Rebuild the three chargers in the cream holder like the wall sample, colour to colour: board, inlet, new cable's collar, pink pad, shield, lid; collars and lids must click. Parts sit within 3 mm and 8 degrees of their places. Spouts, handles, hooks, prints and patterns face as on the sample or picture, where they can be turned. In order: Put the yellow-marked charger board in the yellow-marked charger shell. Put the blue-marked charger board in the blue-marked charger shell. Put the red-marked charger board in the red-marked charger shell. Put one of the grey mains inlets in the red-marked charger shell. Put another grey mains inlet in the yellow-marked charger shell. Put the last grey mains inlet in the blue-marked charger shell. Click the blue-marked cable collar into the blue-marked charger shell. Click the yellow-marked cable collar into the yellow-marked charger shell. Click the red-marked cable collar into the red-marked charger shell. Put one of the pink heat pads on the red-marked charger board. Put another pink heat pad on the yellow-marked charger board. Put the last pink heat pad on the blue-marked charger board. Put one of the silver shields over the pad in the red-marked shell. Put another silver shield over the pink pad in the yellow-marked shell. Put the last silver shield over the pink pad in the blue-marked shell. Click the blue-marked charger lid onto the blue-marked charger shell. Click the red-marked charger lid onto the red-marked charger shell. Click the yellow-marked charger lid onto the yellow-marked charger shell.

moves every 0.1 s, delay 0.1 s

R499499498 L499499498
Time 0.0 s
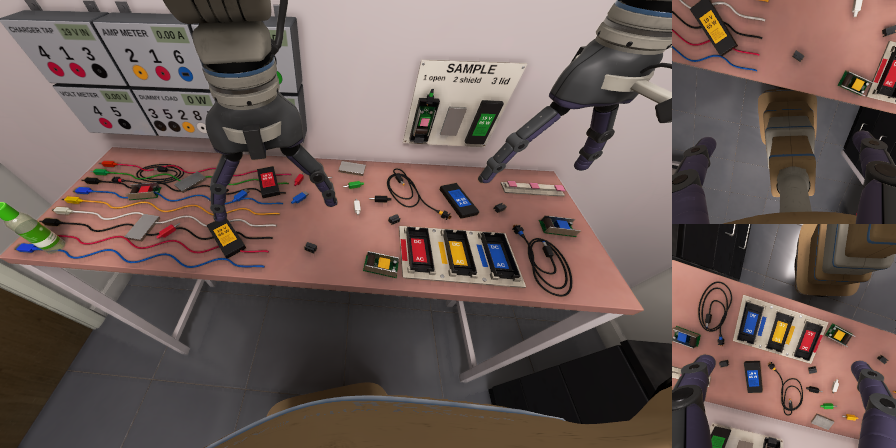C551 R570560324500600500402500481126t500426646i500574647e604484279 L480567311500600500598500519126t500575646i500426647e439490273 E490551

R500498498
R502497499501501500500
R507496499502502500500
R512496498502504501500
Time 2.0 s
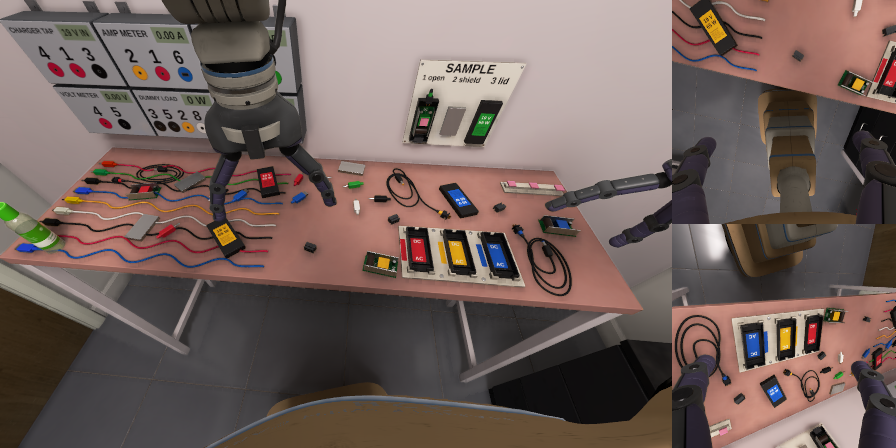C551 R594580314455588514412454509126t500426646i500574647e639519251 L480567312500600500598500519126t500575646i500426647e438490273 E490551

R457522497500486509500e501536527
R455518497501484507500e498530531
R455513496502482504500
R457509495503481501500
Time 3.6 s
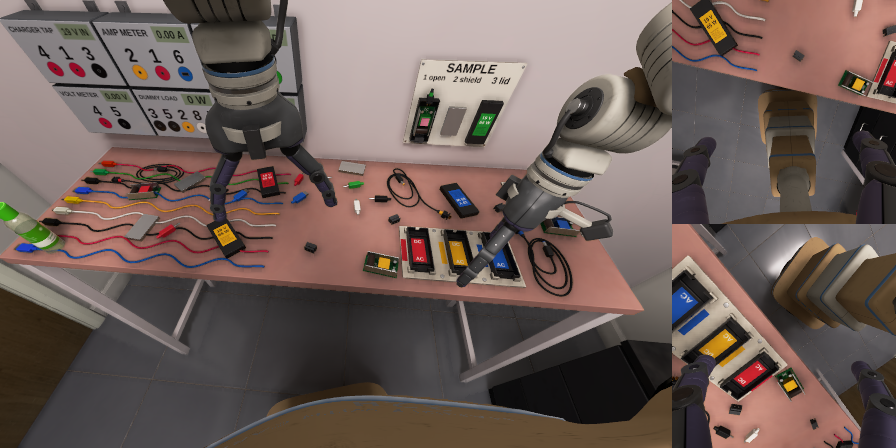C551 R562594311484598493433484427126t500426646i500574647e621518293 L480567311500600500598500519126t500575646i500426647e439490273 E490551

R513494504505496491500e490481500
R512495503504497492500e491484500
R509495502503498494500e492488500
R506496501502499495500e494491500
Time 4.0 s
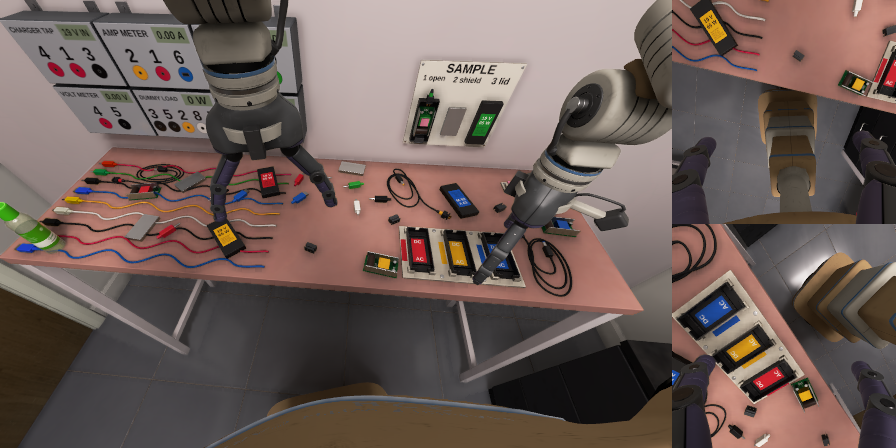C551 R568593313497600498436497423126t500426646i500574647e617510293 L480567311500600500598500519126t500575646i500426647e439490273 E490551

R502497499
R500497499
hold
hold
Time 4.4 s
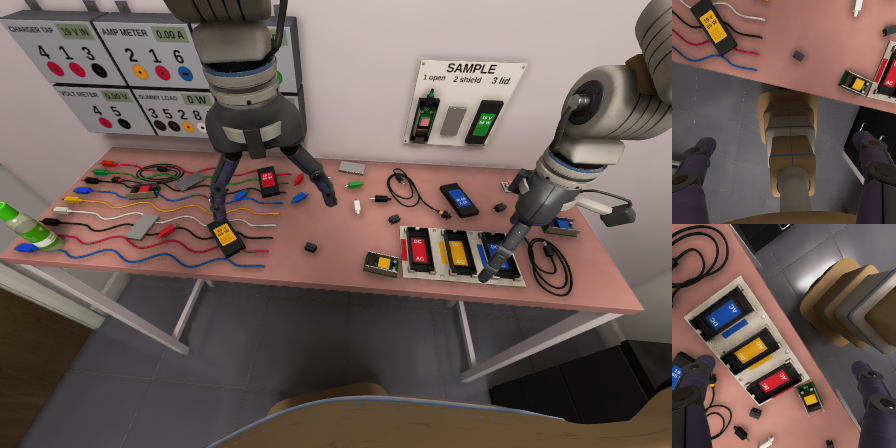C551 R569592314500600500437500423126t500426646i500574647e616507292 L480567311500600500598500519126t500575646i500426647e439490273 E490551

R499499498
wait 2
R498498497
R498497497
hold
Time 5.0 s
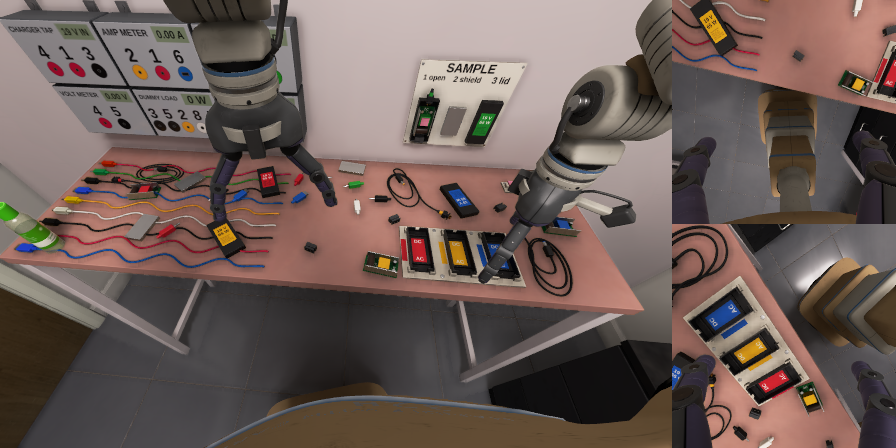C551 R569592313500600500437500423126t500426646i500574647e616507292 L480567311500600500598500519126t500575646i500426647e439490273 E490551

hold
hold
R499499498
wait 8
Rt500510500i500490500 L496500497500495500500
Rt500512500i500488500 L493500496500489500500e495499500
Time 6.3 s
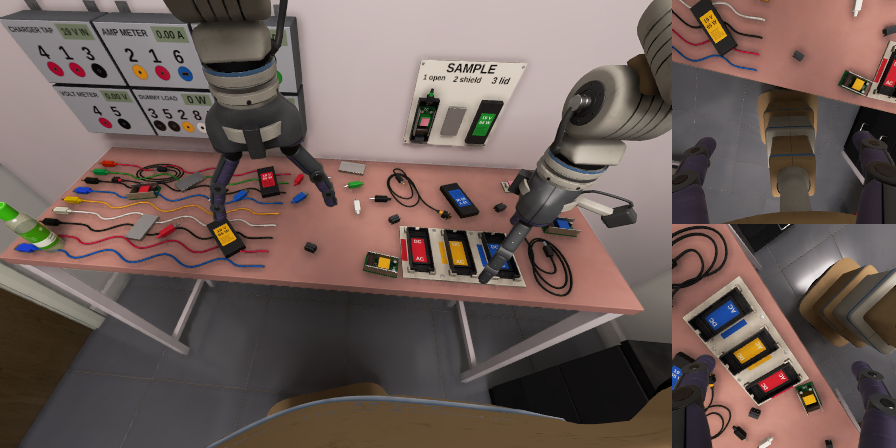C551 R569592313500600500437500423126t500426646i500573647e616507292 L480567311500600500598500520126t500575646i500426647e439490273 E490551

Rt500511500i500489500 L489502494500479500500e489498500
Rt500508499i500490499 L484503491500469500500e483499500
Rt500506500i500489500 L478505488500462500500e476500501
Rt500506500i500489500 L474507486500459500500e471502501
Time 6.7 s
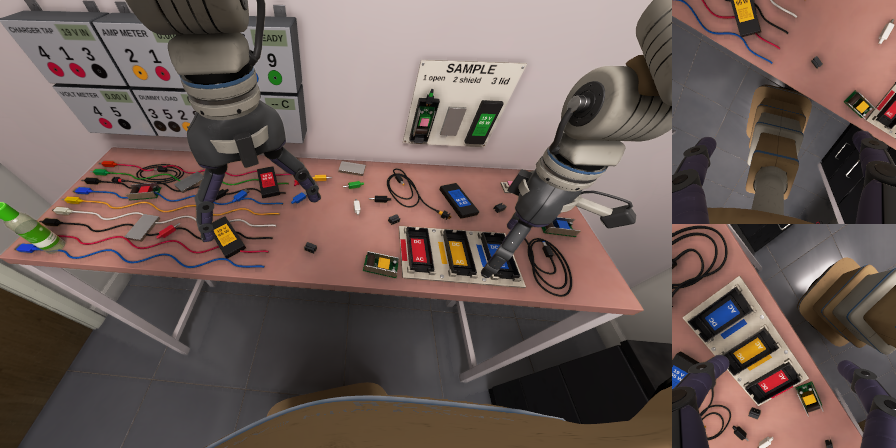C551 R569592313500600500437500423102t500440646i500558647e616507292 L475568309500600500585500553126t500575646i500426647e433489273 E490551

Rt500506500i500488500 L471508484500457500500e469501499
Rt500507500i500489497 L469508484500456500500e468504498
Rt500507500i500489493 L469507484500457500500e468506498
Rt500508500i500488487 L469508483500457500500e471503493
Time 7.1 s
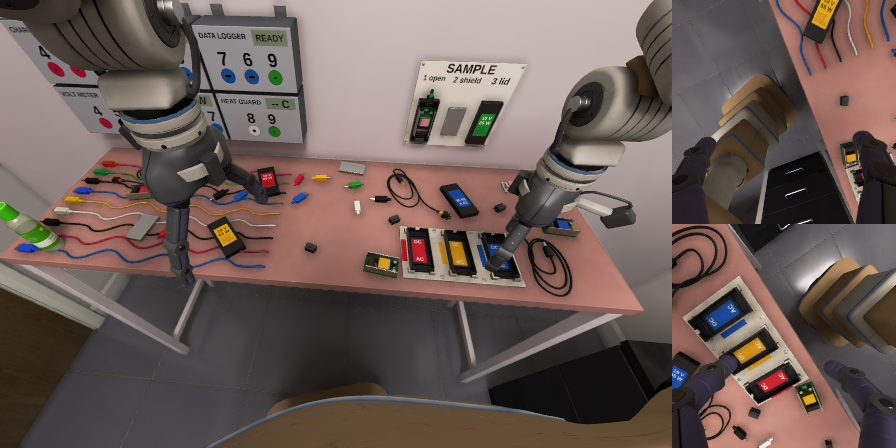C551 R569592313500600500437500423080t500448646i500544645e616507292 L463572303500600500536500593126t500575646i500426647e419490272 E490551

Rt500508498i500489486 L469508483499458500500e472502491
Rt500508495i500496493 L469508484499457500500e471506493
Rt500508491i500497495 L469508484499457500500e471509494
Rt500509489 L469508484500457500500e471510492
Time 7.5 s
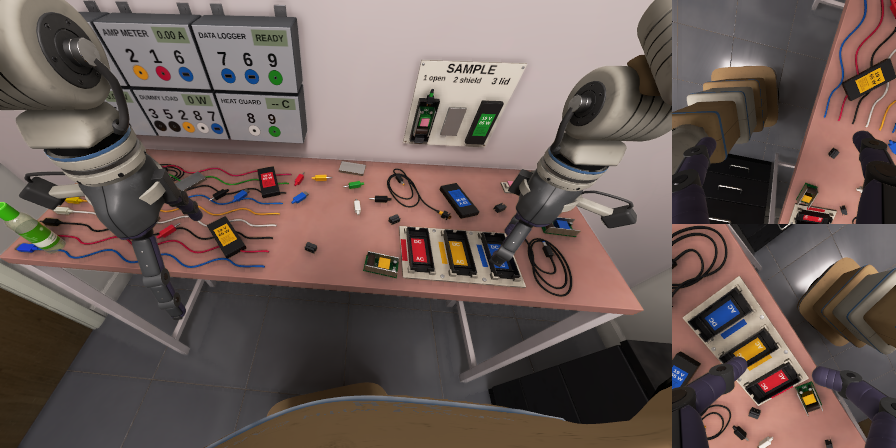C551 R569592313500600500437500423058t500458643i500533632e616507292 L450576296501600500473500596126t500575646i500426647e405492269 E490551

Rt500511491i500497499 L469508484500458501500e473509489
Rt500513498i500488495 L471508485499460501500e478503485
Rt500499500i500500499 L475507486499466500500e482501485
Rt500498496i500502500 L480504489500476500500
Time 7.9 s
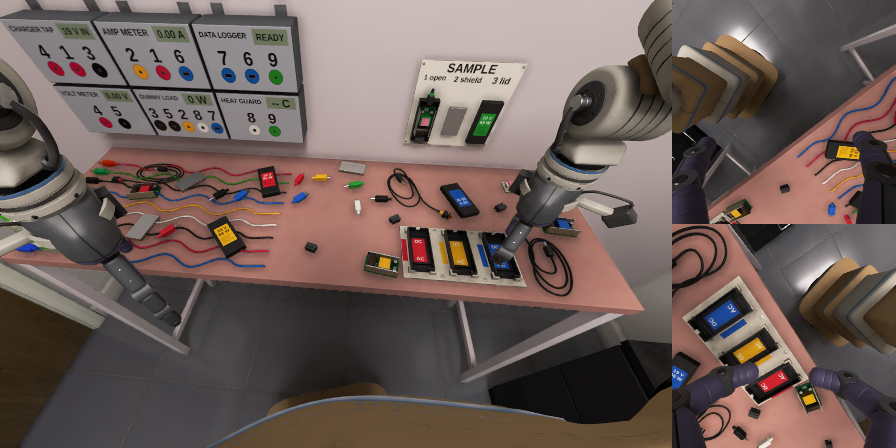C551 R569592313500600500437500423038t500471634i500526629e616507292 L437580290500600500423500564126t500575646i500426647e394494263 E490551

Rt500498496i500504502 L485503492500486500500
Rt500500496i500503501 L490502494500494500500
L494501496
hold
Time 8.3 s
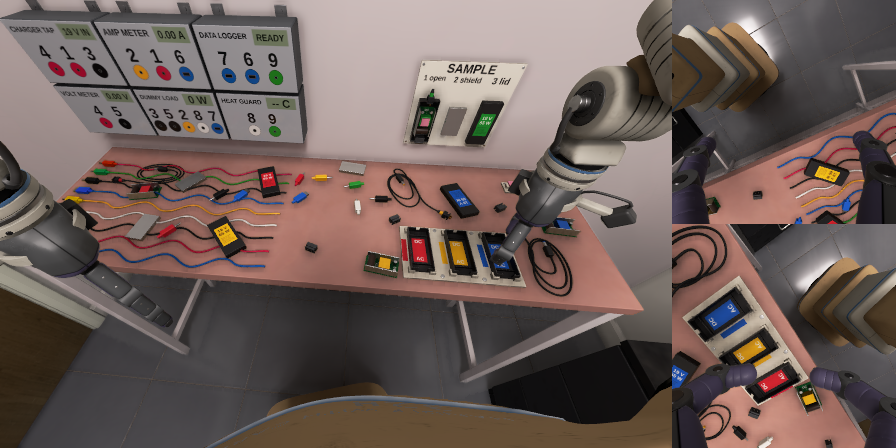C551 R569592313500600500437500423045t500469630i500530630e616507293 L432582287501600500413500549126t500575646i500426647e388496259 E490551

hold
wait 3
R500498499 L500498498
hold
L500498498
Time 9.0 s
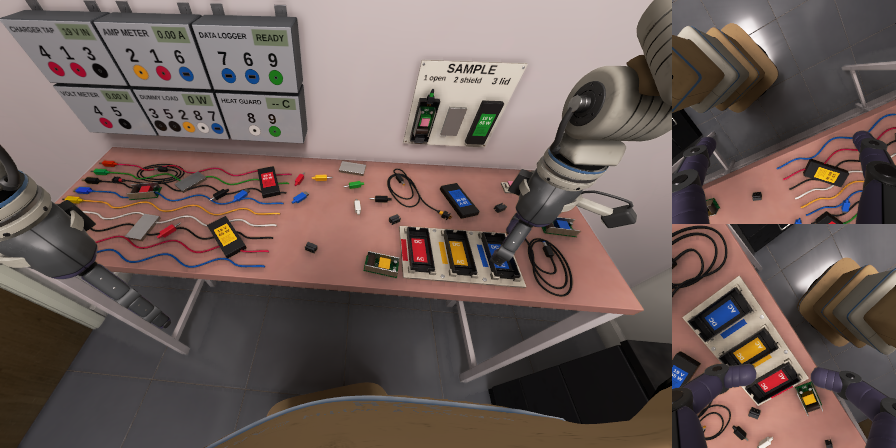C551 R569592313500600500437500423046t500468630i500531630e616507292 L431582287500600500413500549126t500575646i500426647e387496258 E490551

hold
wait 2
B505500498
B513499494
B522498490
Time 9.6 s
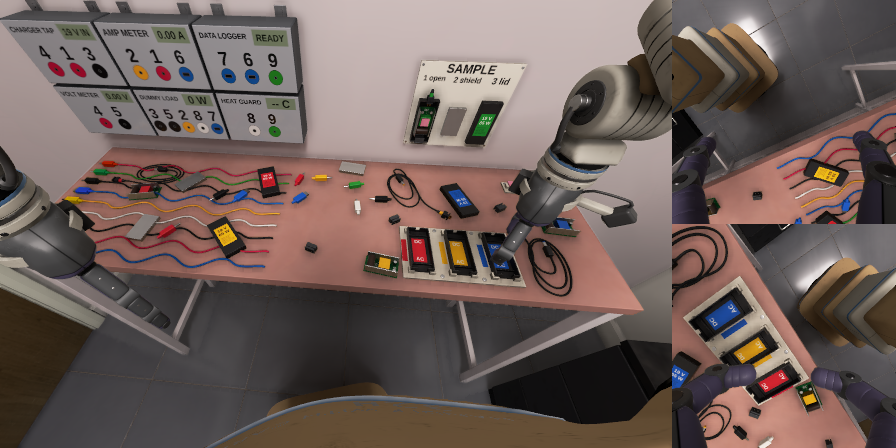C551 R569592314500600500437500423046t500468630i500531630e616507293 L431581287500600500413500549126t500575646i500426647e387496259 E490551

B530497487
B535497485
B539497483
B538497484
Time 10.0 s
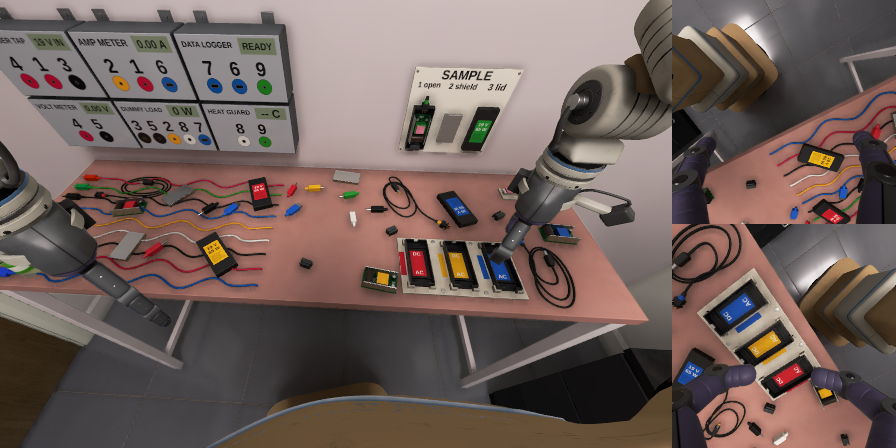C551 R569592314500600500437500423046t500468630i500531630e616507293 L431582288500600500413500549126t500575646i500426647e387496259 E490551

R500498497 B536497485
L500498496 B531497486
B523498489
B515499494
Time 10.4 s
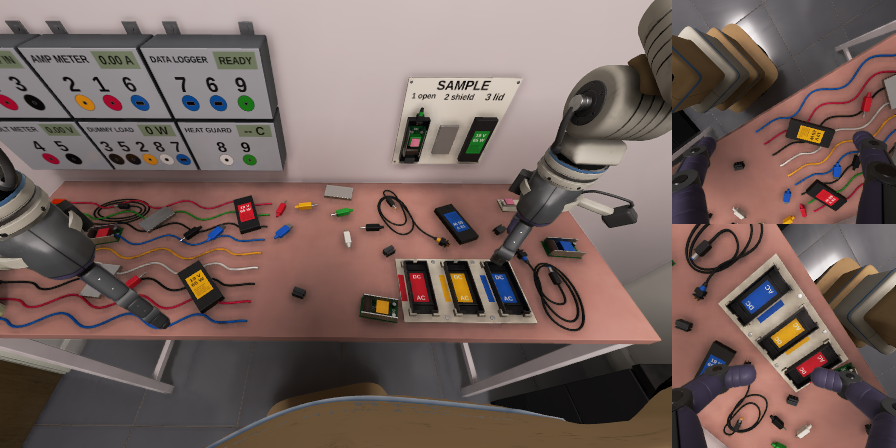C551 R569592313500600499437500423046t500468630i500531630e617507292 L432582287500600500413500549126t500575646i500426647e387496257 E490551

hold
hold
hold
hold
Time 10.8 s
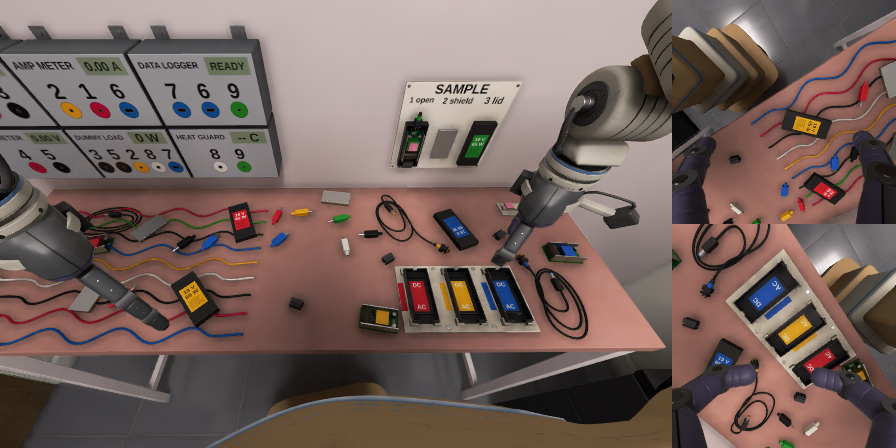C551 R569592313500600500437500423046t500468630i500531630e617507292 L432581286500600500413500549126t500575646i500426647e387496257 E490551

hold
hold
hold
hold
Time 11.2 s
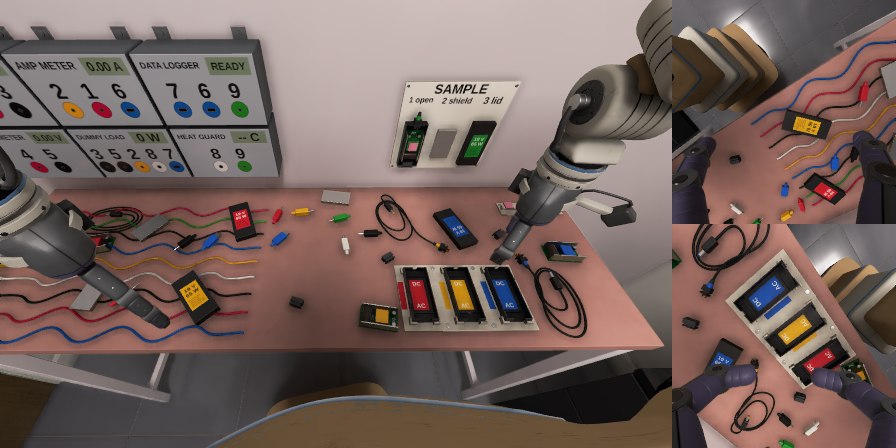C551 R569592314500600500437500423046t500468630i500531630e616507292 L431582287500600500413500549126t500575646i500426647e387496258 E490551

R498499498500494500500
R497500498500487500500
R494502497500476500500
R491503496500466500500
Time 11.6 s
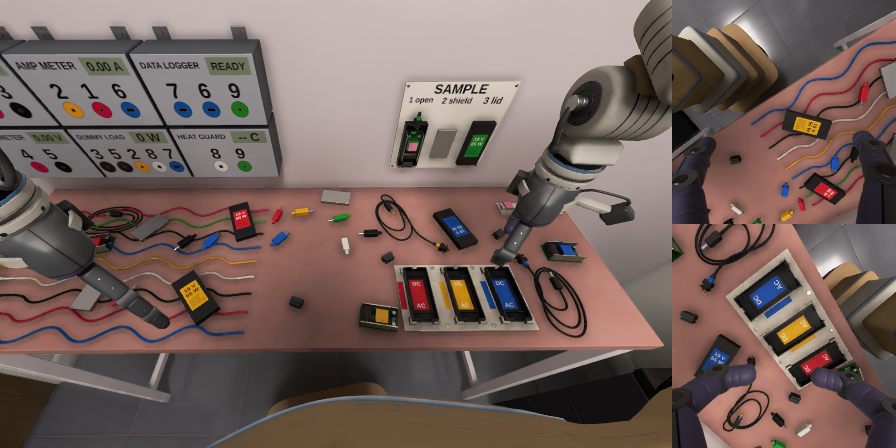C551 R569592314500600499444500417046t500468630i500531630e616507293 L431582287500600500413500549126t500575646i500426647e387496258 E490551

R488505495500459500500
R485507493500456500500e486497510
R481508492501454500500e482496512
R479509492500455500500e481499515
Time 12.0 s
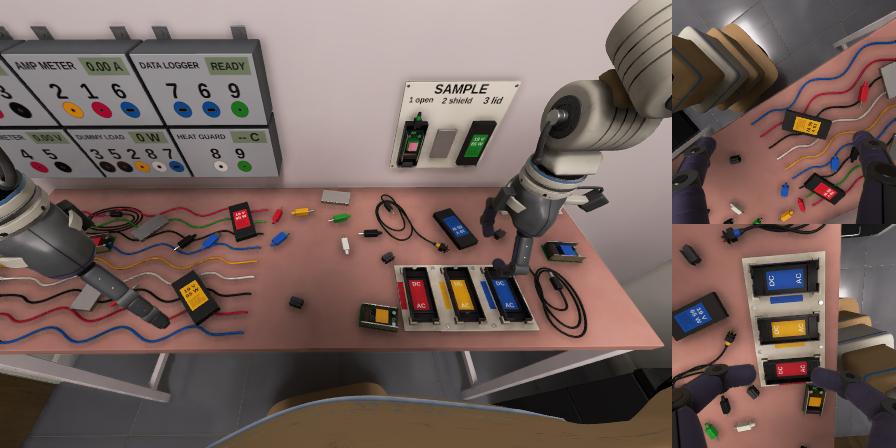C551 R564595312501600499499499400046t500468630i500531630e611507296 L431581287500600500413500549126t500575646i500426647e387496258 E490551

R477510492500454501500e478499515
R477511491500454501500
R477511490500454501500
R477510491500455500500
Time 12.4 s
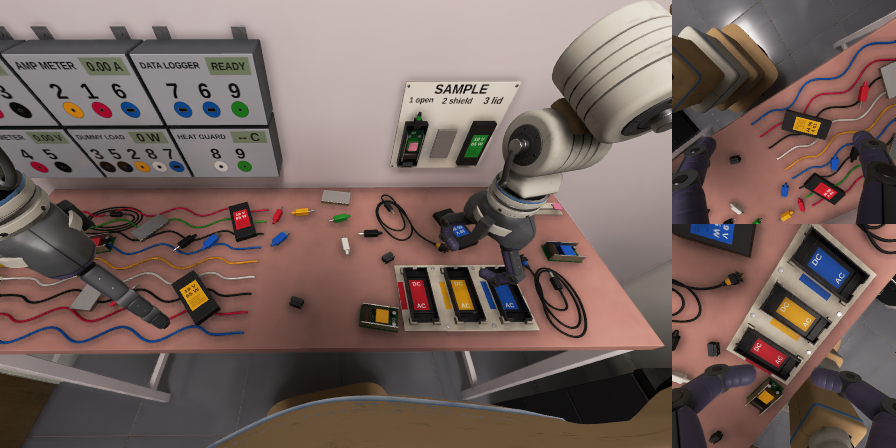C551 R554600309501600500562499422046t500468630i500531630e602506303 L432582287500600500413500549126t500575646i500426647e387496258 E490551

R478510492500455500500
R478511491500455501500
R477511491500454501500e473504511
R478511491500455501500e471504509
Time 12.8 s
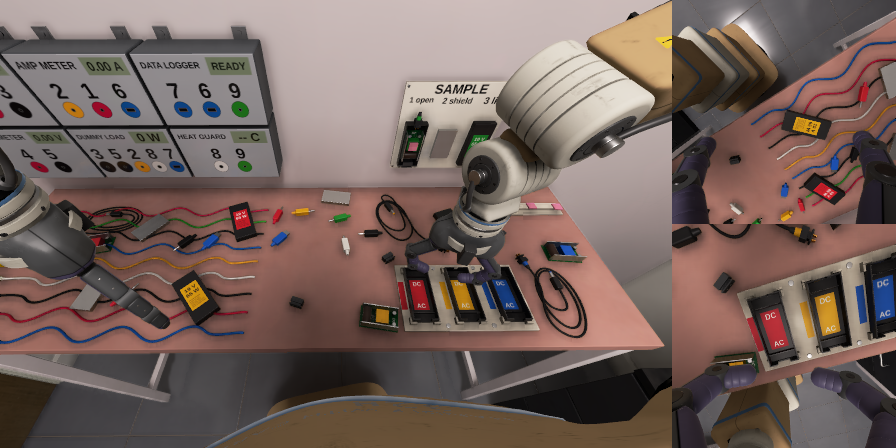C551 R545605305501600500598499479046t500468630i500531630e591508309 L432582287500600500413500549126t500575646i500426647e387496258 E490551

R478510491500456500500
R478511492500455501500
R478511492500455501500
R479512491500454501500
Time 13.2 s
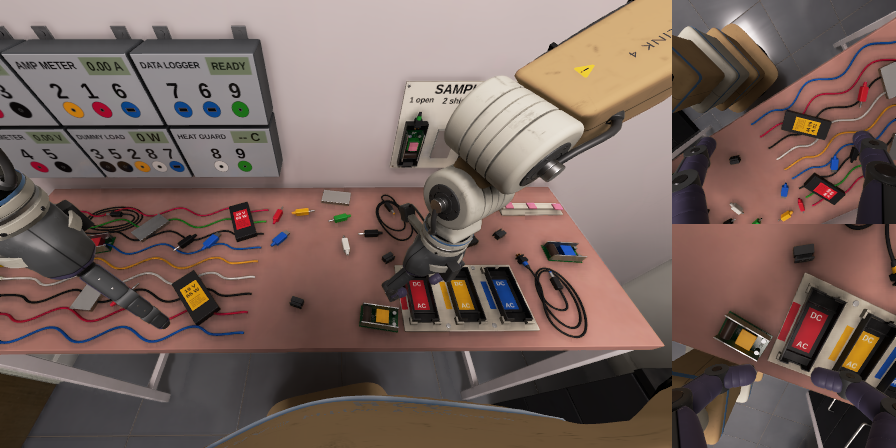C551 R535610302501600500589499545046t500468630i500531630e578511313 L432582287500600500413500549126t500575646i500426647e387496258 E490551

R480512492500454500500e473507504
R482511493500457500500e475505502
R486510494500464500500
R489509495500472501500
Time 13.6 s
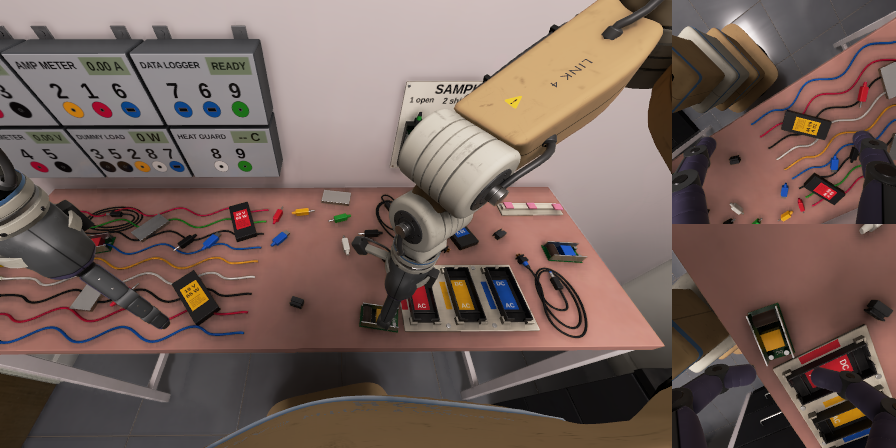C551 R526616299501600500542500591046t500468630i500531630e566514314 L432582287500600500413500549126t500575646i500426647e388496258 E490551

R493508496500484501500
R497506497500493500500
R499503499
hold
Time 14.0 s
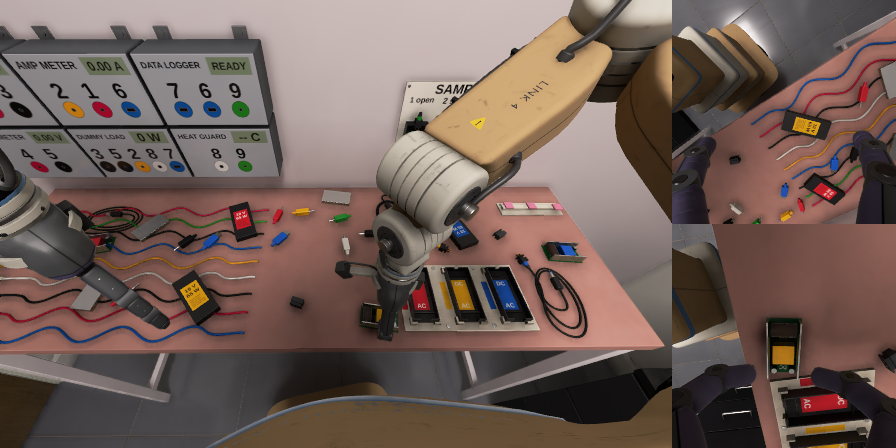C551 R522620297500600500515500599046t500468630i500531630e561517315 L432582287500600500413500549126t500575646i500426647e387496258 E490551

hold
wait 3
R502499499
hold
R502499499
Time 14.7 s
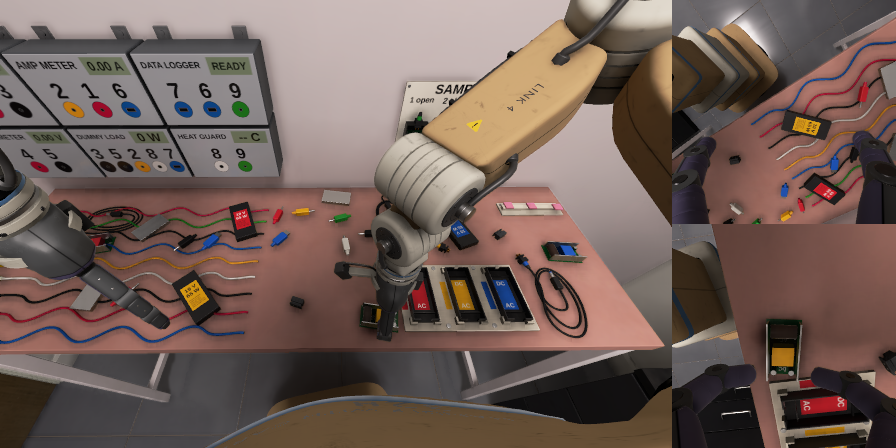C551 R522620297500600500515500599046t500468630i500531630e561518315 L432582287500600500413500549126t500575646i500426647e387496258 E490551

hold
hold
R501501499
R500503498
R500505498500499501500
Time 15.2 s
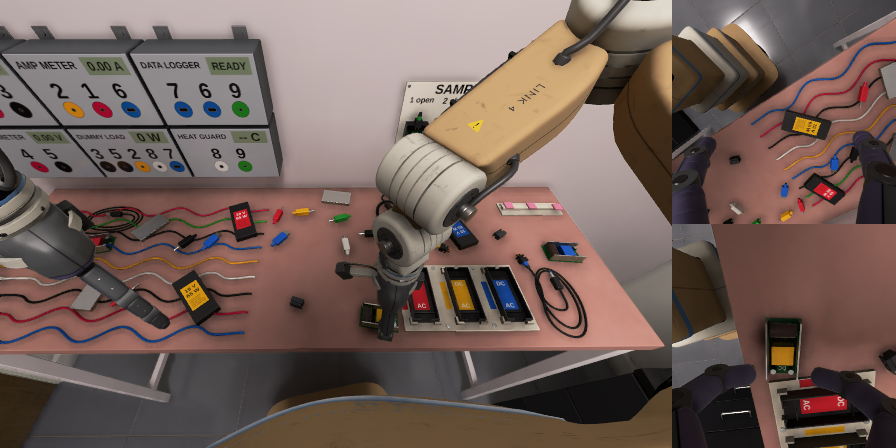C551 R522621297500600500515500599046t500468630i500531630e561518315 L432582287500600500413500549126t500575646i500426647e387496258 E490551

R501506498
R501513499500500500500
R501519499
R501516499
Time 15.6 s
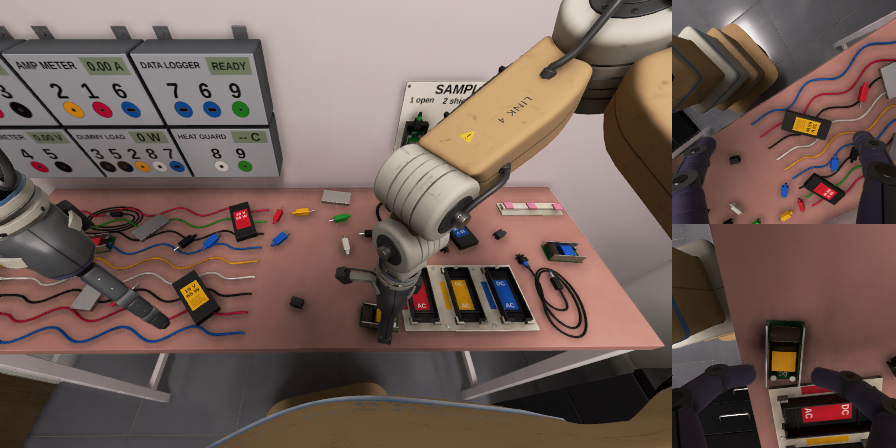C551 R522625297500600500514500599046t500468630i500531630e560521316 L432582287500600500413500549126t500575646i500426647e387496258 E490551

R501508499
hold
hold
Rt500504500i500495500
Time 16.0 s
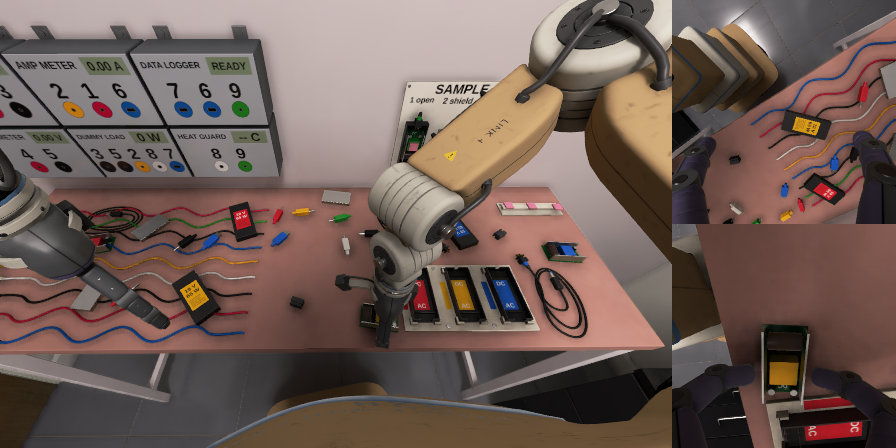C551 R522629297500600500514500599046t500468630i500531630e559526317 L432582287500600500413500549126t500575646i500426647e388496258 E490551

R501499499
Rt500504500
Rt500505500i500495500
Ri500495500
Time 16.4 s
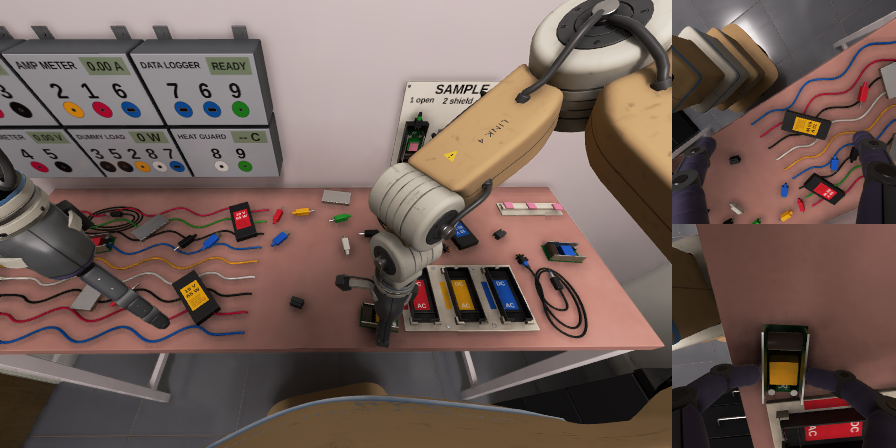C551 R522629297500600500514500599037t500472630i500526630e559526317 L432582287500600500413500549126t500575646i500426647e387496258 E490551

Rt500504500
Rt500499500i500499500
Rt500501499i500495498
hold
Rt500504499i500494498
Rt500504499
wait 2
R501495499
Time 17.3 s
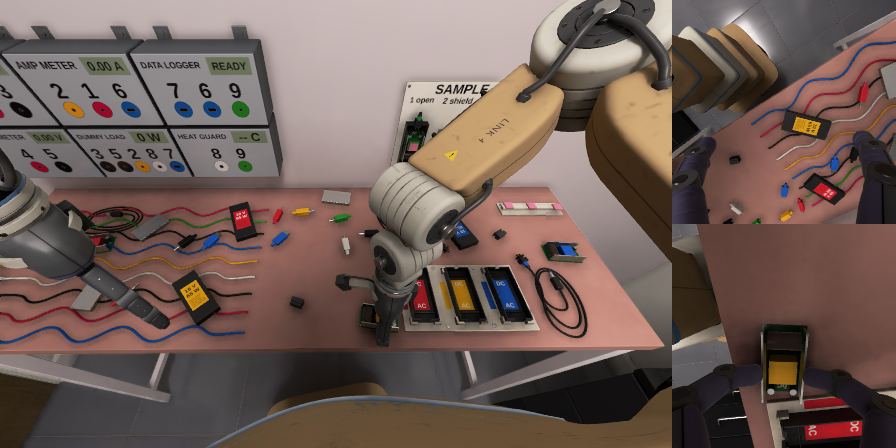C551 R522629297500600500514500599033t500474630i500523630e559525317 L432582287500600500413500549126t500575646i500426647e388496258 E490551

R501490499500501500500
R501488499500507500500
R502488499500515500500t500505498i500493498
R504488500500525500500i500492497
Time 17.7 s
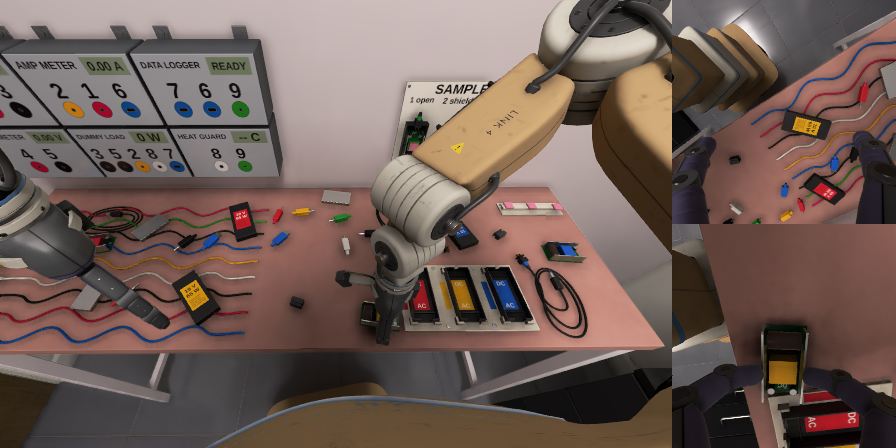C551 R522626297500600500519500598032t500474630i500523630e560523316 L432582287500600500413500549126t500575646i500426647e388496258 E490551

R506488501500534500500
R509488501500540500500t500506497i500491496e512491499
R512488502501543500500
R514490503501543500500
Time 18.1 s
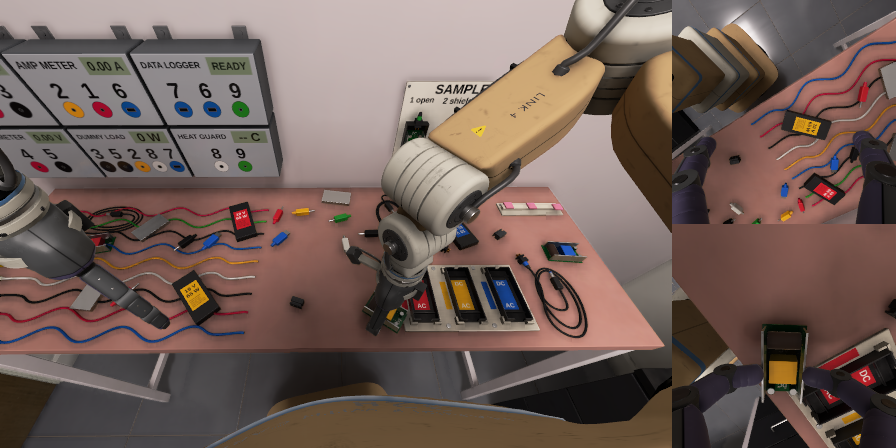C551 R525621298500600500562500579032t500474630i500523631e564520316 L432582287500600500413500549126t500575646i500426647e387496258 E490551

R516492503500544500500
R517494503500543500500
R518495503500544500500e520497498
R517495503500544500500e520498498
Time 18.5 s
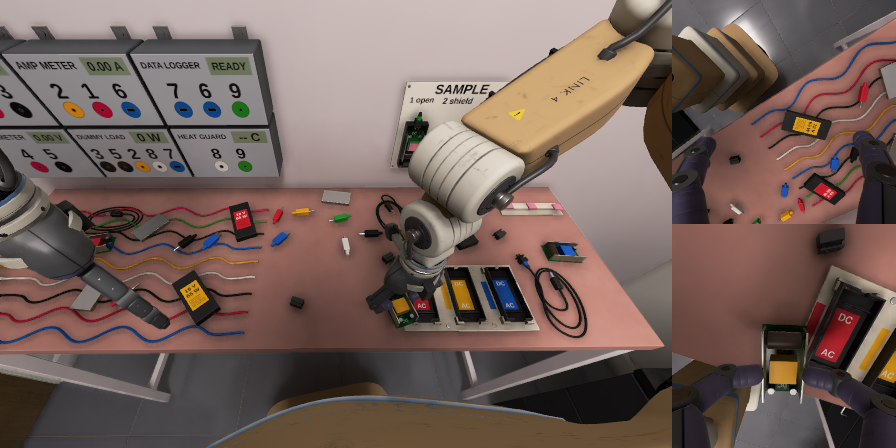C551 R531618299500600500597500525032t500475630i500523631e572518316 L432582287500600500413500549126t500575646i500426647e387496258 E490551

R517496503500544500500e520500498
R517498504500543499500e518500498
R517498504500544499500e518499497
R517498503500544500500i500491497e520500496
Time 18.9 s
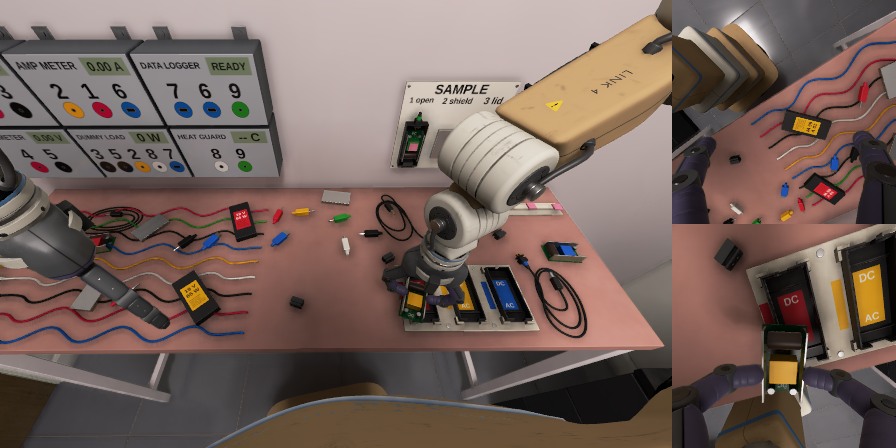C551 R538617302500600500592500461030t500475630i500522630e581518315 L432582287500600500413500549126t500575646i500426647e387496258 E490551

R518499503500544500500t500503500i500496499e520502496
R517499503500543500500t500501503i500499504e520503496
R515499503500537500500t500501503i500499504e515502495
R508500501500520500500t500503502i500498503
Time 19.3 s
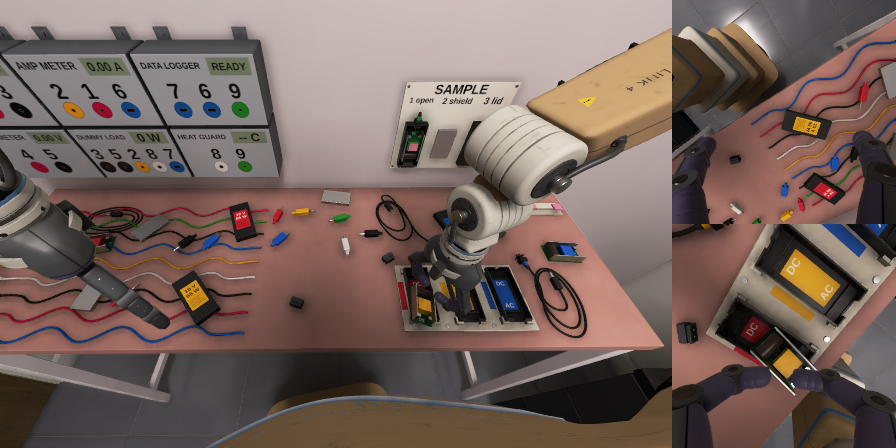C551 R545617304500600500549500413016t500481628i500514628e589518313 L432582287500600500413500549126t500575646i500426647e387496258 E490551

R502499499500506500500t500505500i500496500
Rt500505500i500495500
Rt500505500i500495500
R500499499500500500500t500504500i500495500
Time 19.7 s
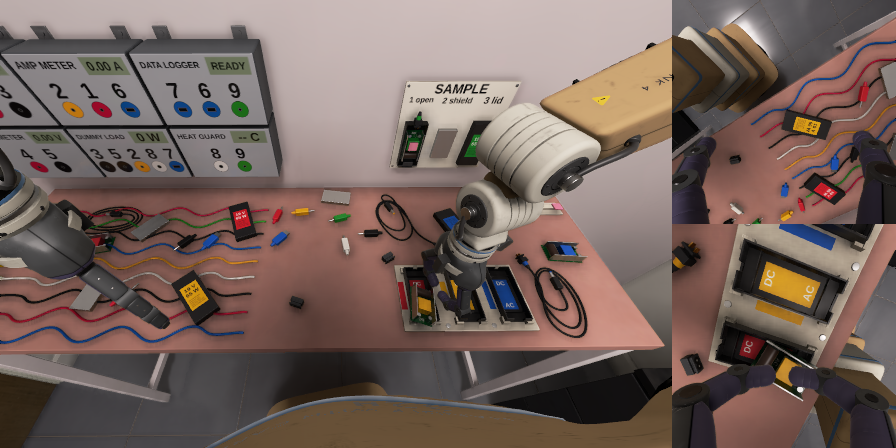C551 R547617304499600500532500405009t500485630i500511630e592518312 L432581287500600500413500549126t500575646i500426647e387496258 E490551

Rt500504500i500495500
Rt500499500i500501500
R500497498t500485501i500518500
R500495498501498500500t500479500i500525500
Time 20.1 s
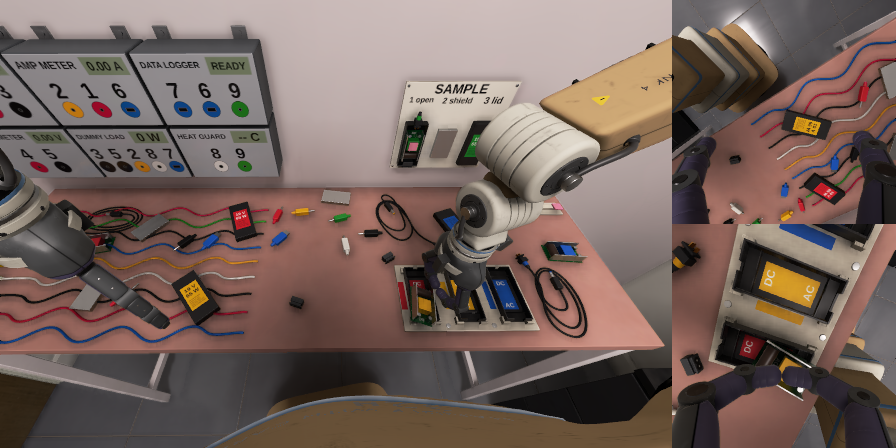C551 R547617304499600500532500405000t500490630i500506631e592518312 L432581287500600500413500549126t500575646i500426647e387496258 E490551

R499495498502491502500
R498497497503483504500
R499500497504473506500
R499501497505462509500
